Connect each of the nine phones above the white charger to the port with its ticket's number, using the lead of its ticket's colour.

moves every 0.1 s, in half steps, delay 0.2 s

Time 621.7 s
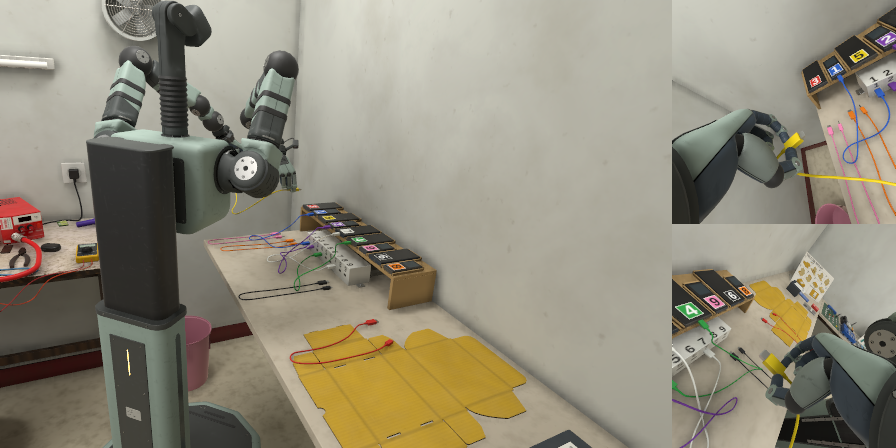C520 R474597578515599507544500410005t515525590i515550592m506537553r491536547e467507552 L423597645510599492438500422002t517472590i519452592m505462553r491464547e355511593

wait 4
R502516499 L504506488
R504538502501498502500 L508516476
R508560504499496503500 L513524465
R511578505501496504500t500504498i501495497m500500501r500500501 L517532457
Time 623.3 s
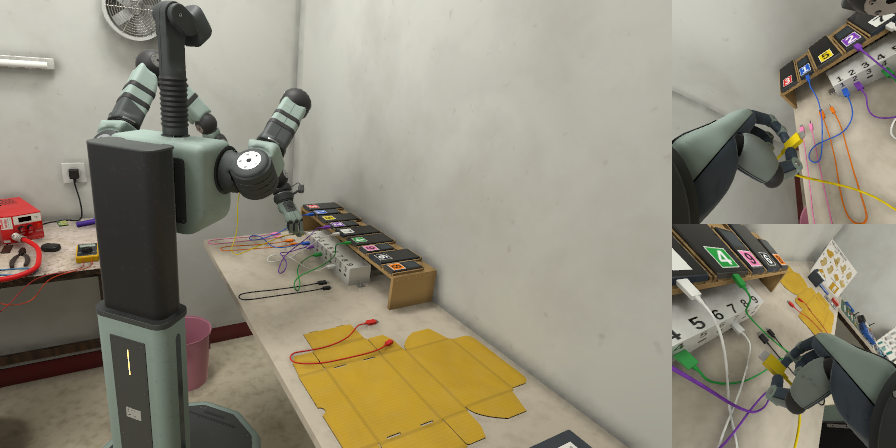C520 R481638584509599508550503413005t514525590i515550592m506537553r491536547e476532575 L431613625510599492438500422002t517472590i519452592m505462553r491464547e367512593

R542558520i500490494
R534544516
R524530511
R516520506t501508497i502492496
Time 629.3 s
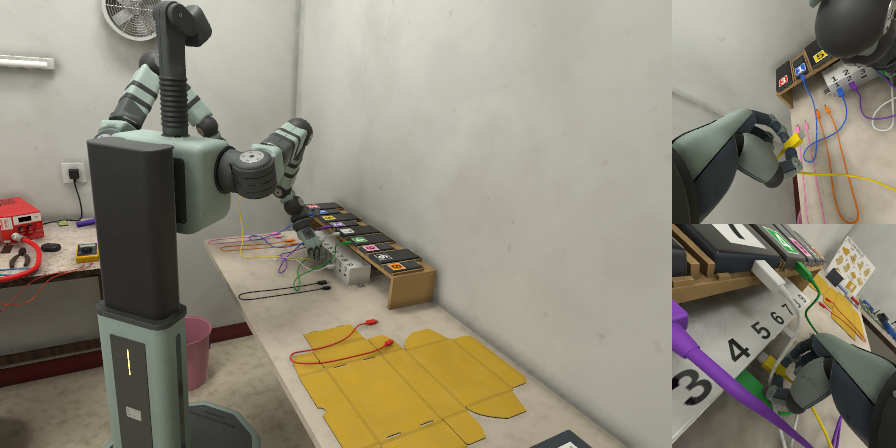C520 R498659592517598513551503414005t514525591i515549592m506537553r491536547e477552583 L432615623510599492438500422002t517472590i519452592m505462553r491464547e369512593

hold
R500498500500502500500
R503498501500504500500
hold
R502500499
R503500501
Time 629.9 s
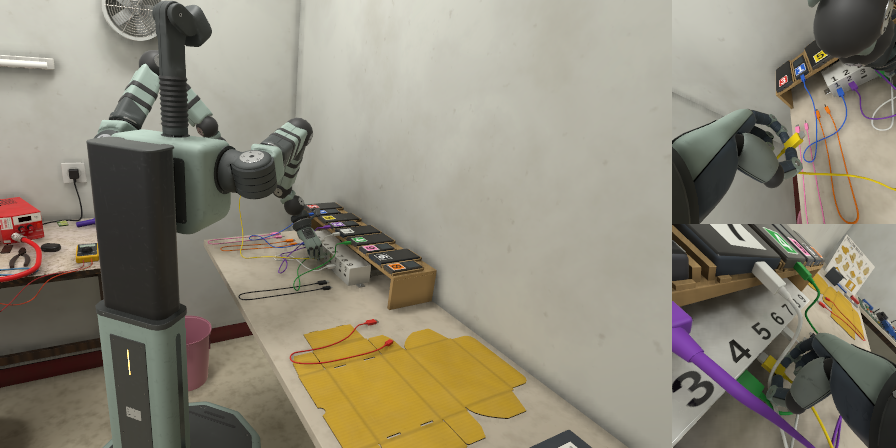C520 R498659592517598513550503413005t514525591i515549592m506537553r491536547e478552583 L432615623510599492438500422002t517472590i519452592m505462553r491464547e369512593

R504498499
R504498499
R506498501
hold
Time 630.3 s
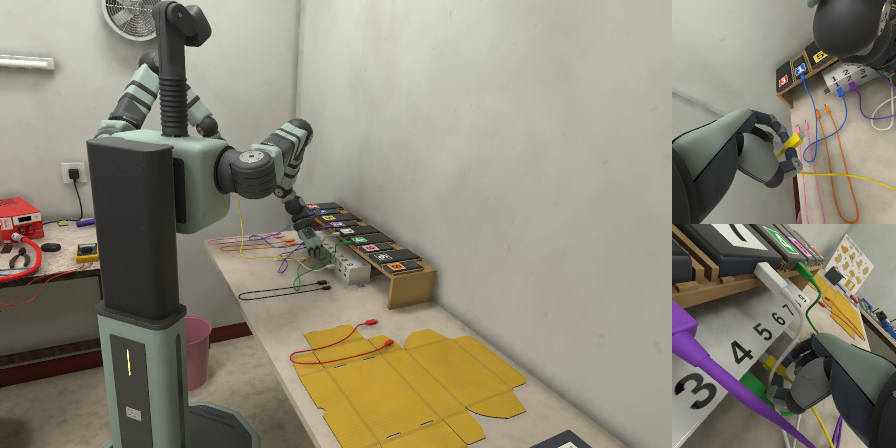C520 R498659592517598513549503413005t514525591i515549592m506537553r491536547e478552583 L432615623510599492438500422002t517472590i519452592m505462553r491464547e369512593

hold
hold
R504500499500500500500
hold
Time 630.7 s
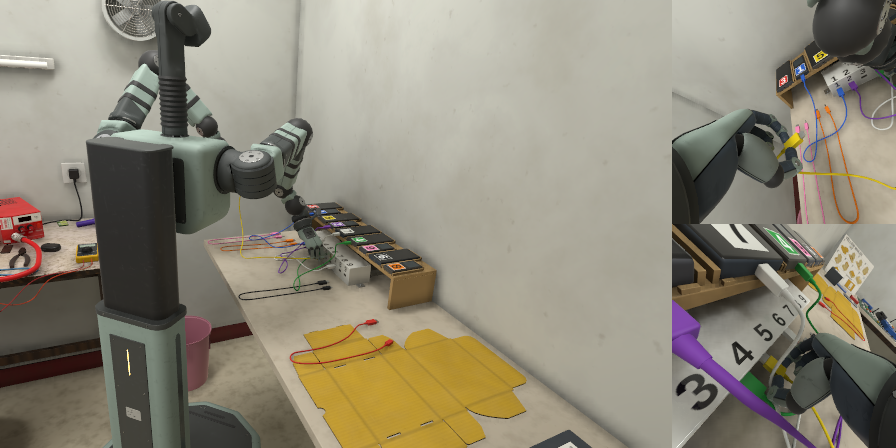C520 R498659593517598513549503413005t513526591i515549592m506537553r491536547e478552583 L432615623510599492438500422002t517472590i519452592m505462553r491464547e369512593

hold
R502498499
hold
R500500500
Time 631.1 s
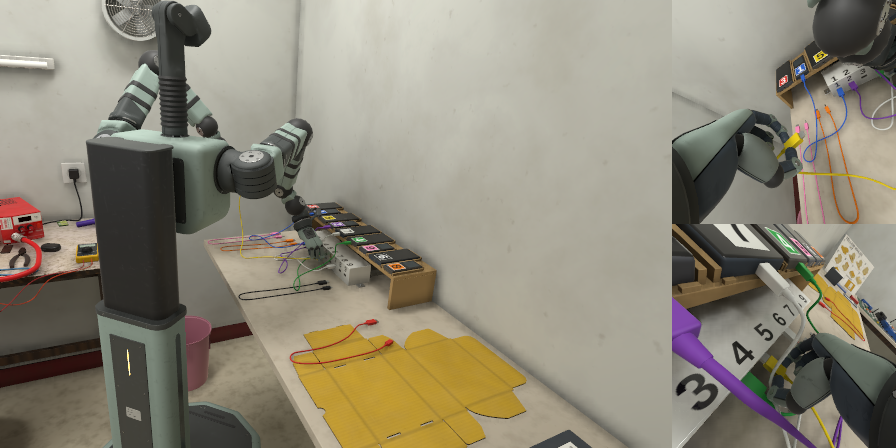C520 R498659592517598513549503413005t513526591i515549592m506537553r491536547e478552583 L432615623510599492438500422002t517472590i519452592m505462553r491464547e369512593

hold
R501500502
R503500501
hold
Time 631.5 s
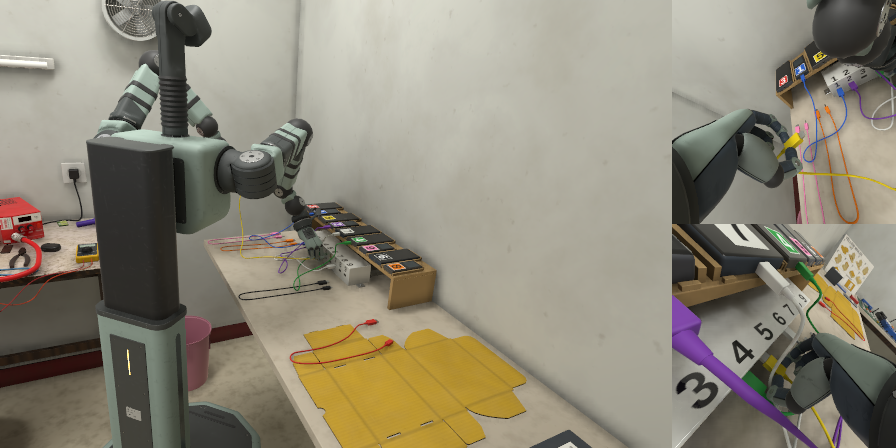C520 R498659593517598513549503413005t514526591i515549592m506537553r491536547e478552583 L432615623510599492438500422002t517472590i519452592m505462553r491464547e369512593

R504498499
R506498501
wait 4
R503498498
hold
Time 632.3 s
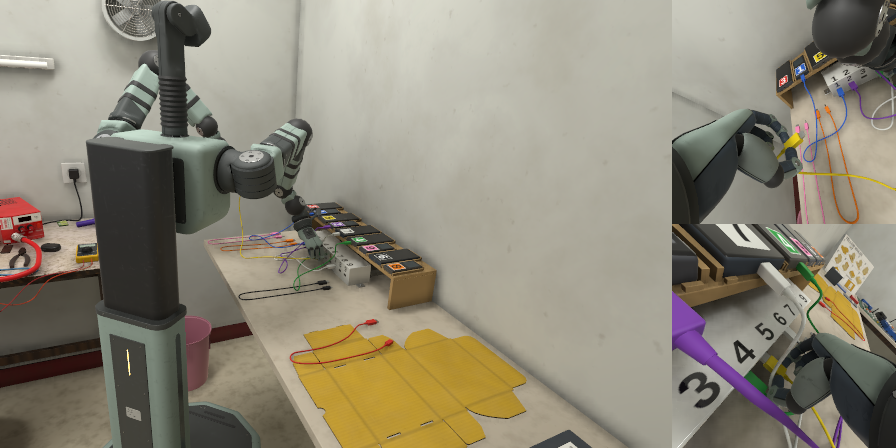C520 R498659593517598512549503413005t513526591i515549592m506537553r491536547e478552583 L432615623510599492438500422002t517472590i519452592m505462553r491464547e369512593

R501500497
R499500496
R499500496
R498500497t502510496i502490495
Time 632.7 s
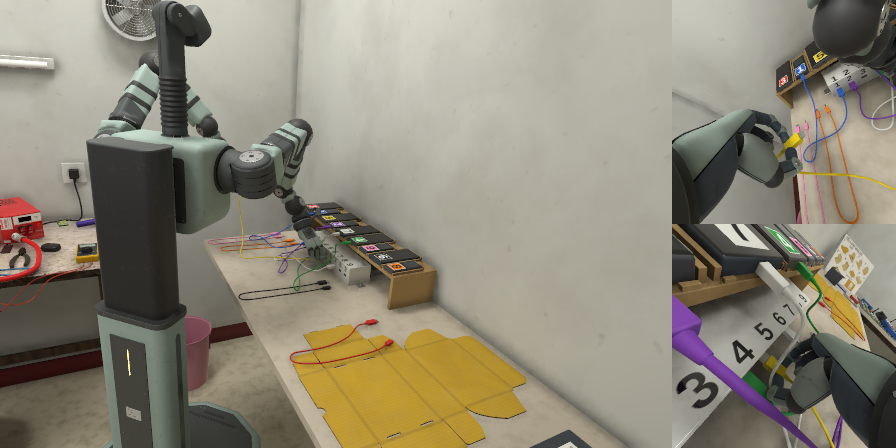C520 R498659593517598513549503413005t513526591i515549592m506537553r491536547e478552583 L432615623510599492438500422002t517472590i519452592m505462553r491464547e369512593

Rt501507497i501493496
Rt501506498i501494497
hold
Rm500500501
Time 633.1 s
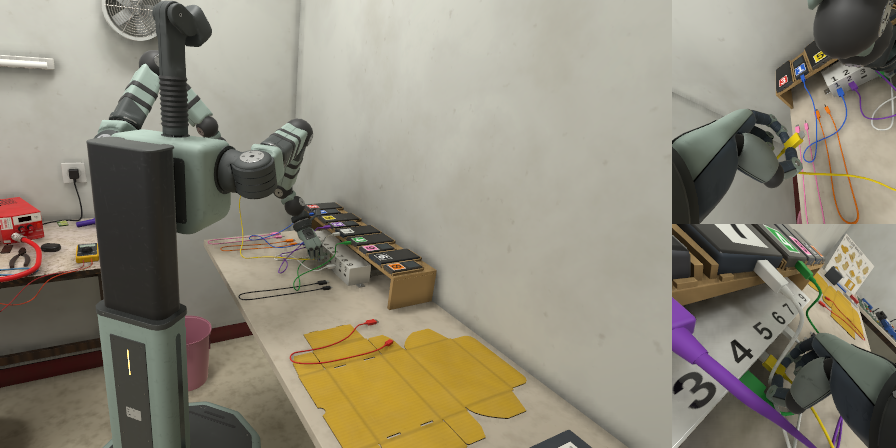C520 R498660592517598513549503413005t514526591i515549592m506537553r491536547e478552583 L432615623510599492438500422002t517472590i519452592m505462553r491464547e369512593

hold
hold
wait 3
R502498499
hold
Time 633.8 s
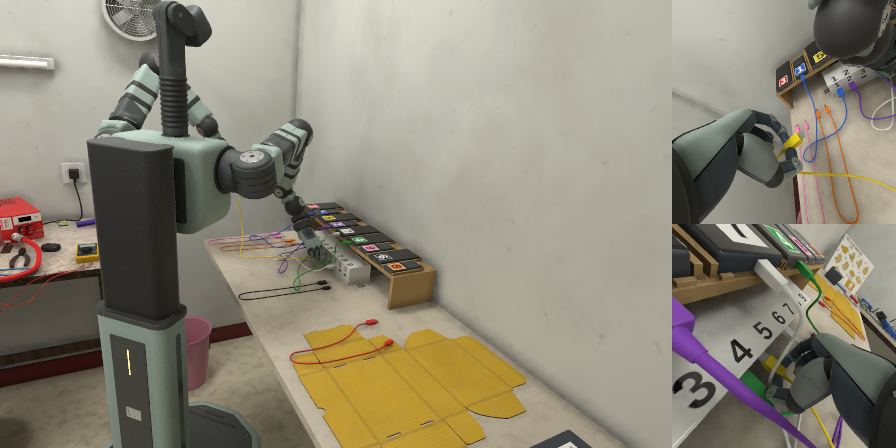C520 R498660592517598513549503413005t514525591i515549592m506537553r491536547e478552583 L432615623510599492438500422002t517472590i519452592m505462553r491464547e369512593

R503500501
R503500501
R503498501
R503498501t501507497i501492496
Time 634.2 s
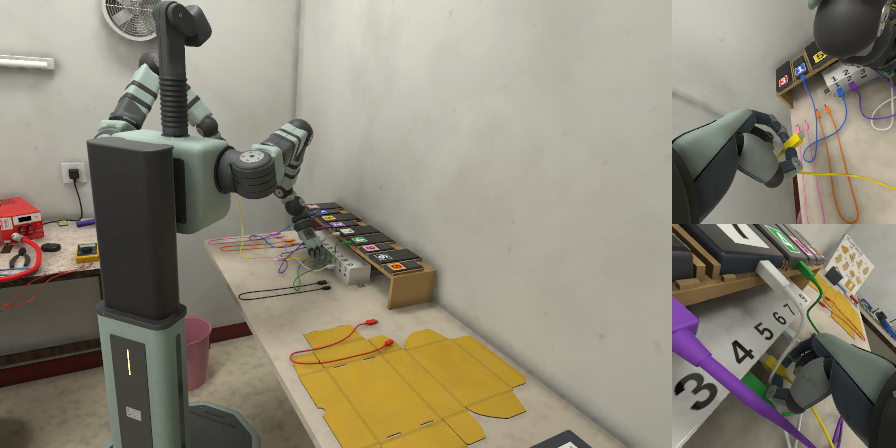C520 R498660592517598513549503413005t514525591i515549593m506537553r491536547e478552583 L432615623510599492438500422002t517472590i519452592m505462553r491464547e369512593

Rt502509496i502491495m500500499
hold
R503500501t502511495i502490494
Ri502489494
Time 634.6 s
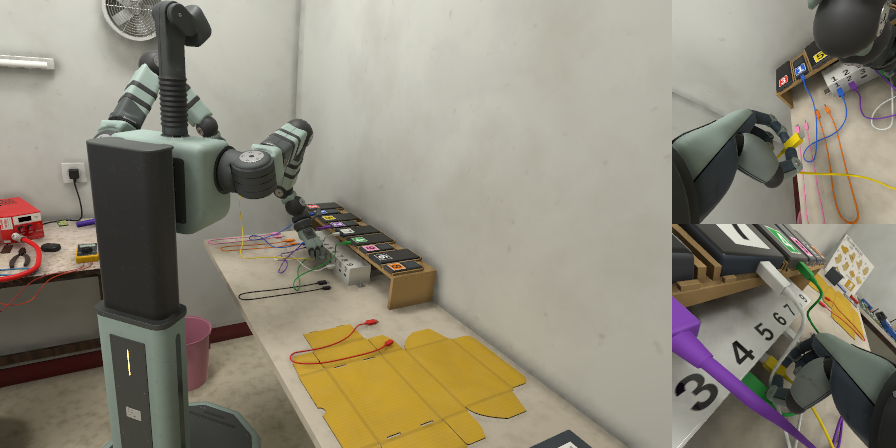C520 R499660592517598512549503413005t514525591i515549592m506537553r491536547e478552583 L432615623510599492438500422002t517472590i519452592m505462553r491464547e369512593

hold
hold
hold
R503498501
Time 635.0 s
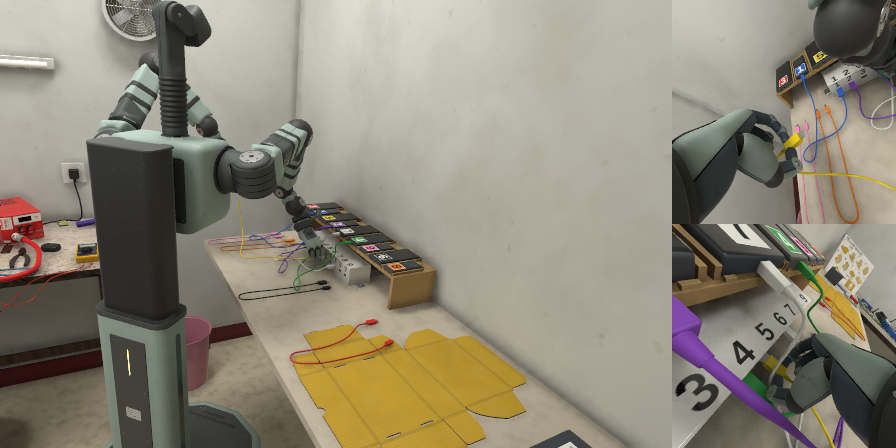C520 R499660592517598512549503413005t514526591i516549592m506537553r491536547e478553583 L432615623510599492438500422002t517472590i519452592m505462553r491464547e369512593

hold
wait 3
R503498501499500498500t502513494i502487493
R503498501495500496500t502515492i502485490
R503498501492502496500t503516492i503485490
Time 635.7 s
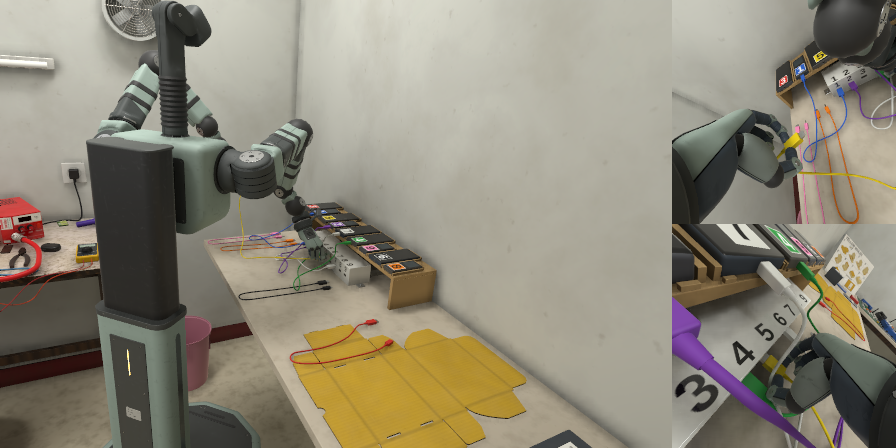C520 R499660592517598512549503413005t514526591i516549592m506537553r491536547e478553583 L432615623510599492438500422002t517472590i519452592m505462553r491464547e369512593

R503500501493502497500
R504500502499502498500
R506498501503502501500
R508498502502502499500
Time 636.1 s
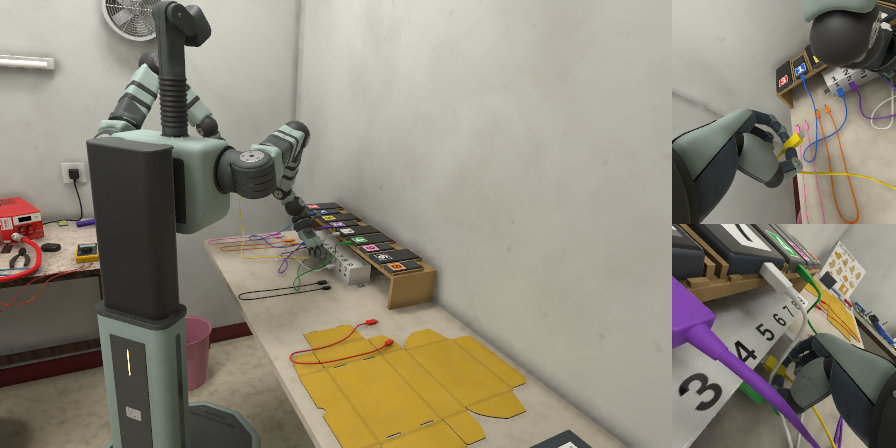C520 R499660592519598508549498413005t514526591i515549592m506537553r491536547e475554584 L432615623510599492438500422002t517472590i519452592m505462553r491464547e369512593

R508498502498502497500
R508498502499502498500
R509500503
R509500503503502501500
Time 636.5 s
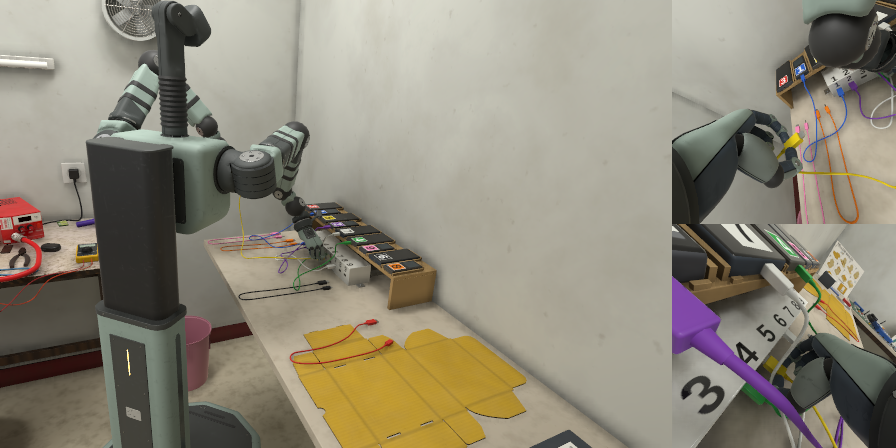C520 R499660592519598507547497412005t513526591i515549592m506537553r491536547e475555584 L432615623510599492438500422002t517472590i519452592m505462553r491464547e369512593

hold
hold
hold
hold
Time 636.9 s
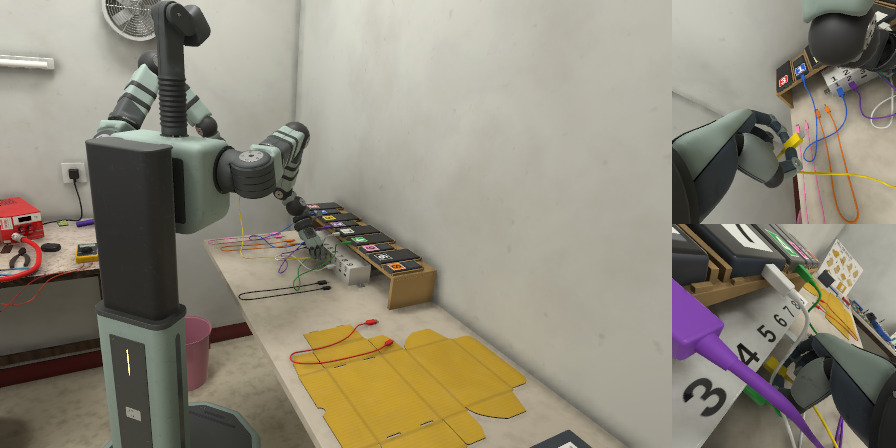C520 R499660593519598508546498411005t513526591i515549592m506537553r491536547e476555584 L432615623510599492438500422002t517472590i519452592m505462553r491464547e369512593

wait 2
R508498502
hold
R507498500499500498500
R509498499498500497500
R510500501502500499500
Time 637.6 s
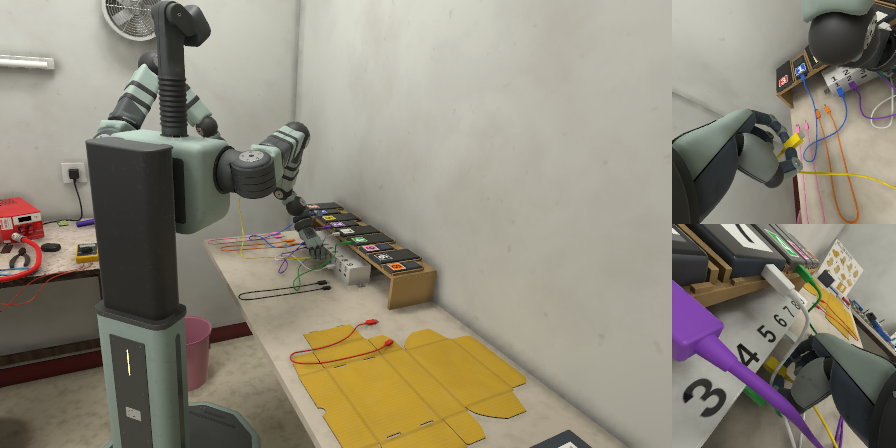C520 R499660593519598507547498412005t513526591i515549592m506537553r491536547e476555584 L432615623510599492438500422002t517472590i519452592m505462553r491464547e369512593

hold
hold
R508498502
R508498502499502498500
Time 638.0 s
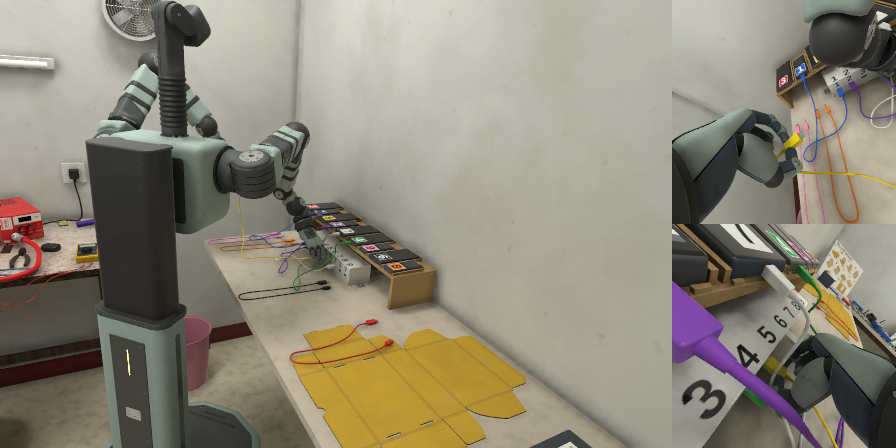C520 R500660592519598507547498412005t512526591i515549592m506537553r491536547e476555584 L432615623510599492438500422002t517472590i519452592m505462553r491464547e369512593

hold
hold
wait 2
R508500502
hold
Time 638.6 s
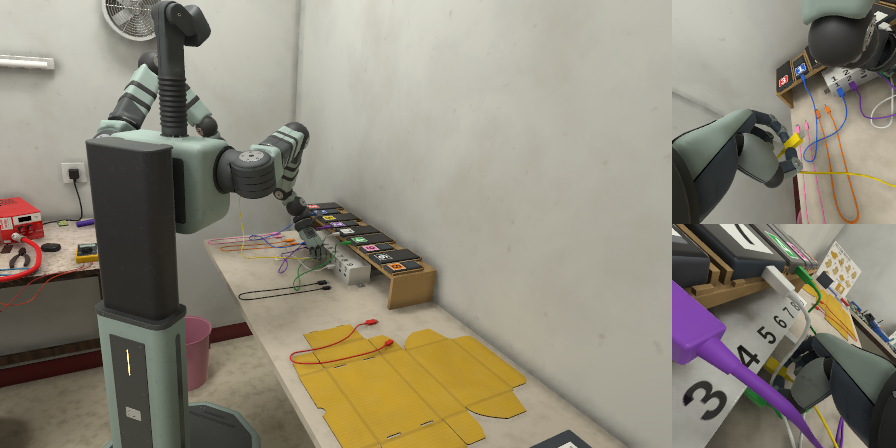C520 R500660592520598507546497411005t512526591i515549592m506537553r491536547e475555584 L432615623510599492438500422002t517472590i519452592m505462553r491464547e369512593

R508502502
hold
R510502501
hold
R511502502
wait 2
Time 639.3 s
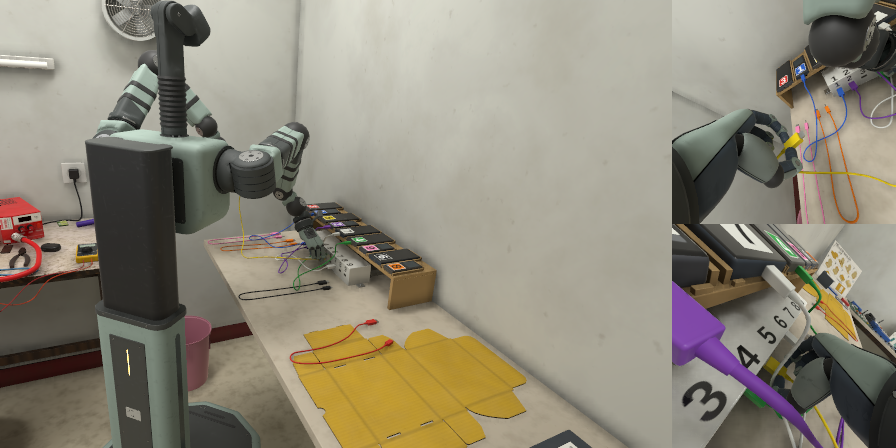C520 R500660592519598507546497411005t512526591i515550592m506537553r491536547e476555584 L432615623510599492438500422002t517472590i519452592m505462553r491464547e369512593

hold
R508502502
R506500501
R504500499
R503500498t504515492
Rt503511494i502490493m500500502r501499502
Rt503503498i501499497m500499506r501499504
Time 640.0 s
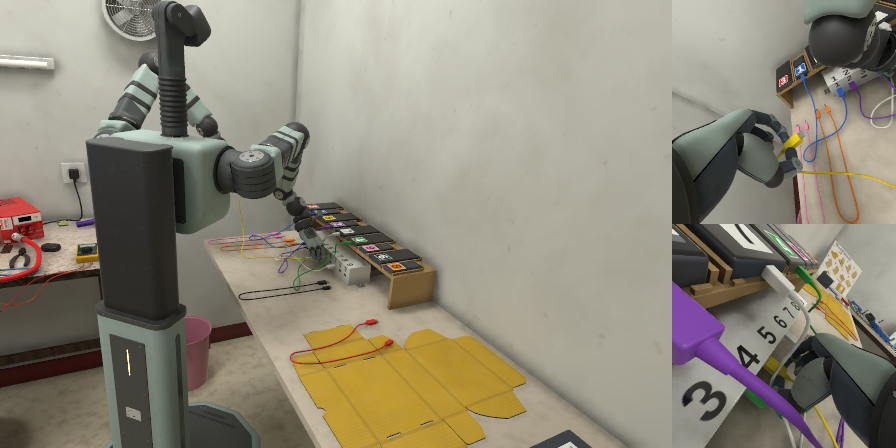C520 R500660592520598507546497411005t512526591i515549592m506537553r491536547e476555584 L432615623510599492438500422002t517472590i519452592m505462553r491464547e369512593

R502498499t502497500i499506499m500500507r501497506
Rt502496501i499507500m500501506r500498506
Rt502496501i499506500m500500505r500499505
R502500499t503496501i500503500
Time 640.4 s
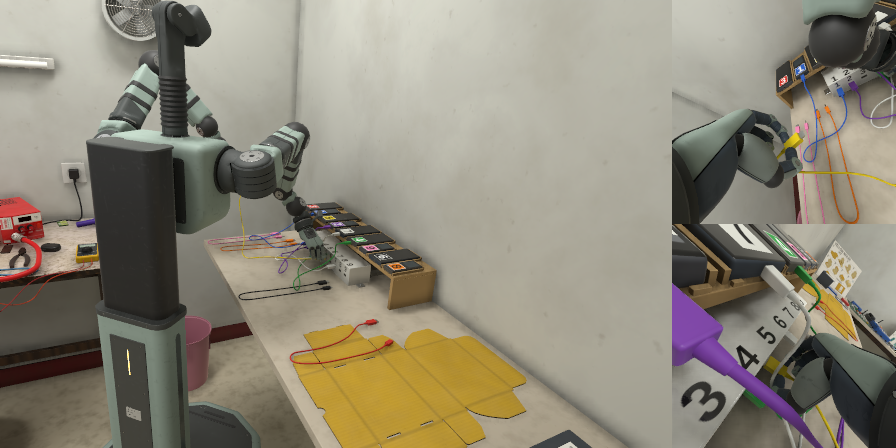C520 R500660592520598507546497411007t513525590i515553591m506537559r492534552e476555584 L432615623510599492438500422002t517472590i519452592m505462553r491464547e369512593

hold
Rt503497501i500499500
Rt503497501
R501502502502500499500t503497501
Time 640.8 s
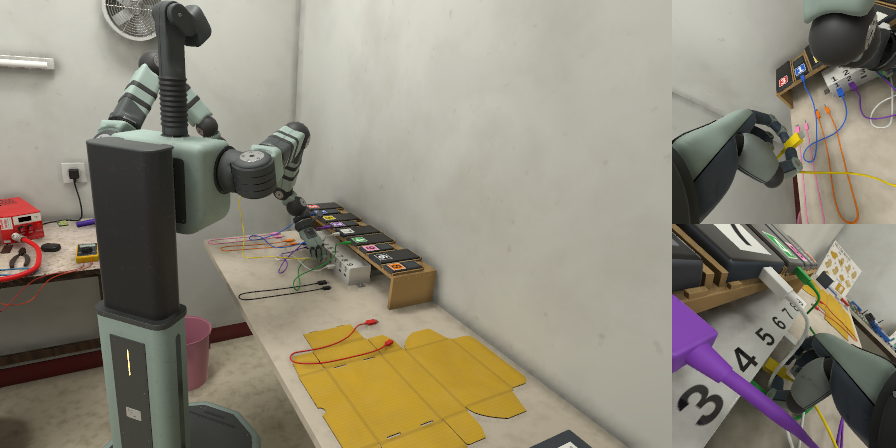C520 R500659592520598507546497411011t513523590i515557591m506537562r492534555e476555584 L432615623510599492438500422002t517472590i519452592m505462553r491464547e369512593

R496502501506500491500
R490502499511500483500t504497501
R487504499513500479500t503498501
R487504499513500479500
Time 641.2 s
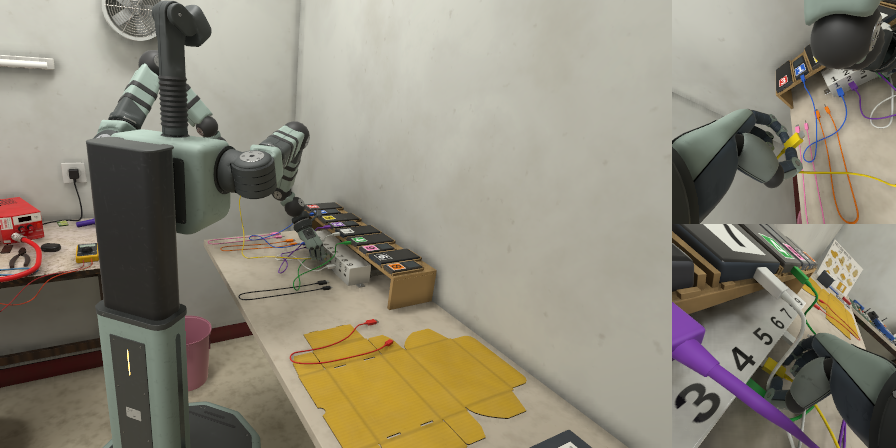C520 R500659592524597510546498411011t515522590i514556591m506536562r492534555e475555584 L432615623510599492438500422002t517472590i519452592m505462553r491464547e369512593

R486502497513502479500
R486500497514502481500t500499501
R491502497508500487500t499499501
R495504496t498500500
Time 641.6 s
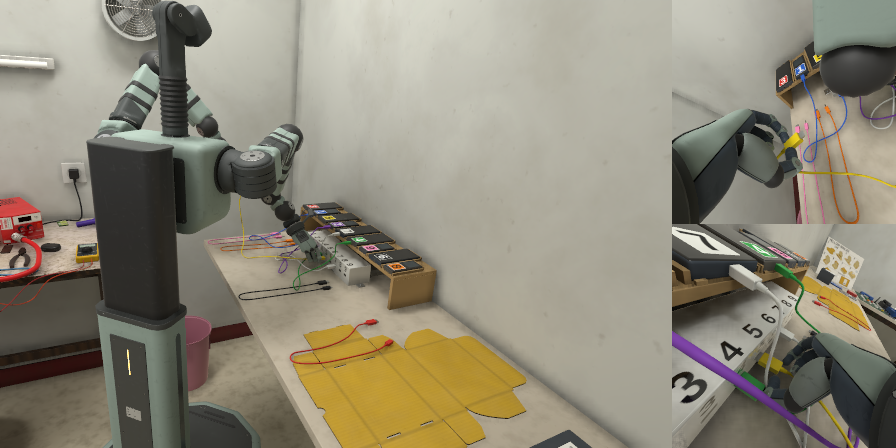C520 R497660592539590519545500411012t517521591i514556591m506536562r492534555e470557586 L432615623510599492438500422002t517472590i519452592m505462553r491464547e369512593

R498502497
Rt497501500
hold
hold
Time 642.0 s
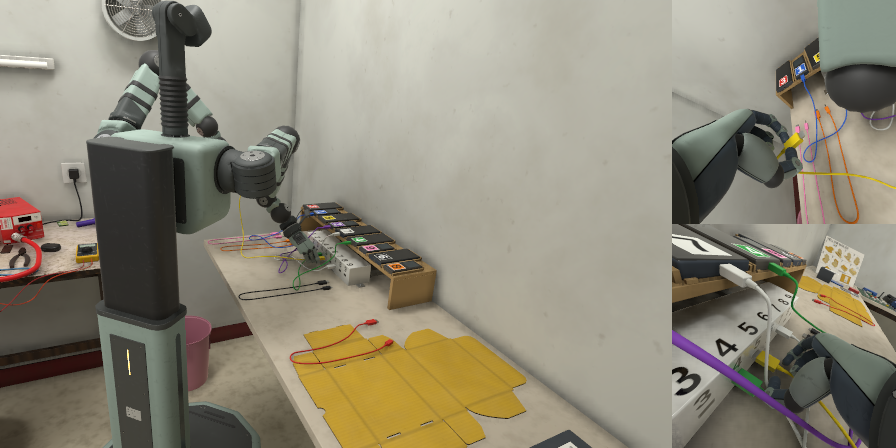C520 R496660592542588521545500411012t516521591i514556591m506536562r492534555e468559586 L432615623510599492438500422002t517472590i519452592m505462553r491464547e369512593

Rt498500499
hold
Rt498500499
Rt498500500
hold
hold
hold
hold
hold
Rt500500501
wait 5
R499500496t500502499i500498500
R498500494t501505499i501495500
R498500494
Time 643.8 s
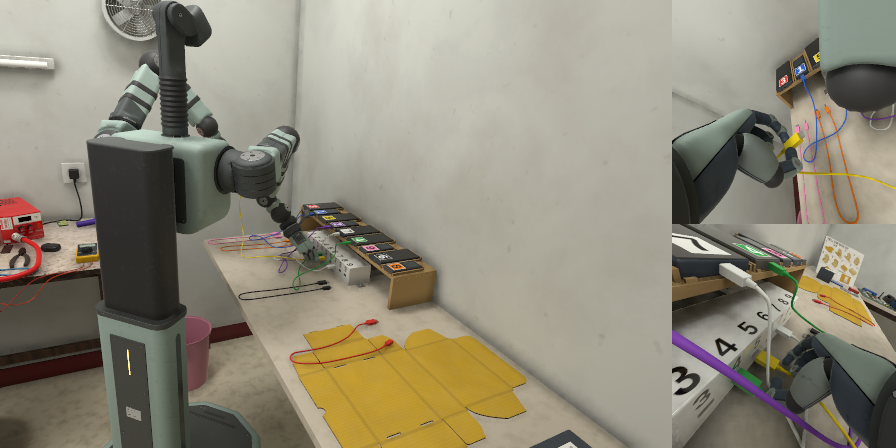C520 R496660592542588521545500411011t514523591i514556591m506536562r492534555e468559586 L432615623510599492438500422002t517472590i519452592m505462553r491464547e369512593

R498500494i500495500
Ri500496500
hold
R502498499t500501500
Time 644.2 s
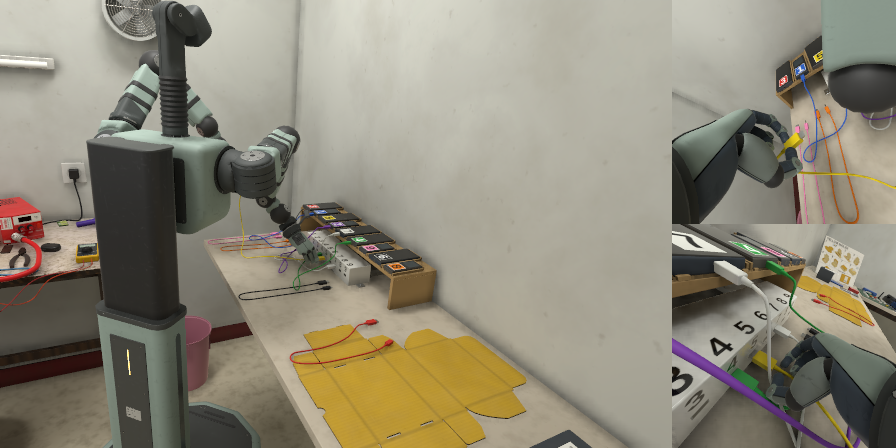C520 R496661591542588521545500411004t515527590i515551591m506536562r492534555e468559586 L432615623510599492438500422002t517472590i519452592m505462553r491464547e369512593

R503498501t500502500
R506498501500504500500t500500499i500498499
R508500502500508500500t500506497i501492496m500500498r500500498
R508500502500508500500t500502501i500500501m499500500r499500500
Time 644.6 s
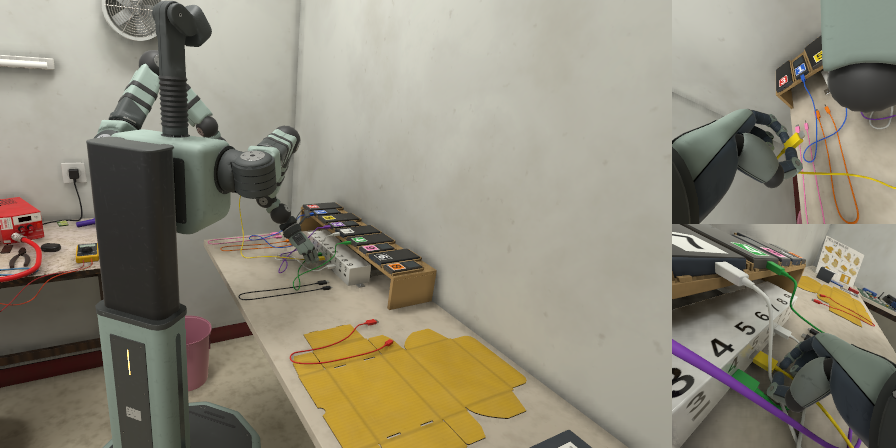C520 R497660591542588521545500411001t515529590i515549591m506536562r492534555e468559586 L432615623510599492438500422002t517472590i519452592m505462553r491464547e369512593

R507498503502508499500t500504499i500497499m500500499
R509498503502508499500t501506498i501495498m500500497r500500498
R512500504500510500500m500500497
R514500507500510500500t501503499i501496498m500500497
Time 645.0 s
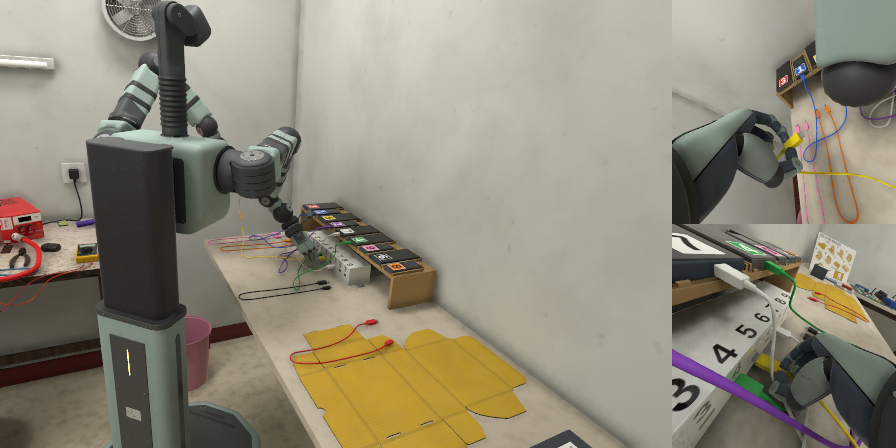C520 R497660592543588518539500408000t514531589i516546591m505536561r491534555e469559586 L432614623510599492438500422002t517472590i519452592m505462553r491464547e369512593

R516498506502508499500t501502500i500497500m500500497r500500498
R519498507502508499500t501501500i500498500r500500498
R520498508502508499500t501500500i500499500
R520498508i500499500r500501499
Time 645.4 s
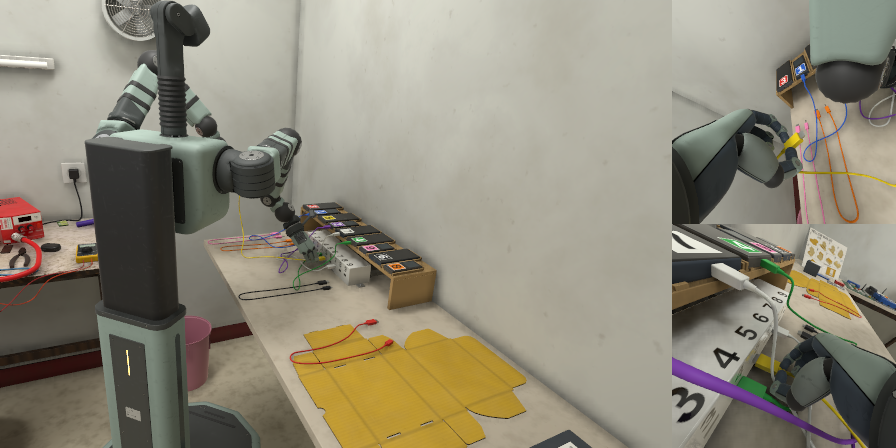C520 R498661592543589515533500406000t513532589i516546591m505537557r492534552e470560586 L431614623510599492438500422002t517472590i519452592m505462553r491464547e369512593

Rt501499501m500500501r500501500
R511498502502494499500m500500502r500501501
R502498496502486499500r500500502
R498498494502484499500m500500502
